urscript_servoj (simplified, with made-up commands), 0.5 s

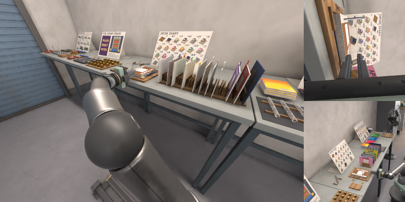R joints -67 30 -49 82 106 -62 14, 648 155 51, 72 -69 0, 0 0 100, 12. Torso joints 76. Base. Head -9 34. Camera 20 137 256, 82 -12 -56, -15 -99 0
servoj([-1.1719, 0.5265, -0.8466, 1.4274, 1.8551, -1.0840, 0.2358])
rq_move(228)
set_torso([0.076])
set_base([0.000, 0.000, 0.0000])
set_head([-0.1508, 0.5942])

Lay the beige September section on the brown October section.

servoj([-1.0321, 0.4088, -0.5924, 1.4966, 1.6947, -1.1915, 0.1952])
rq_move(222)
set_torso([0.075])
set_base([0.000, 0.000, -0.0001])
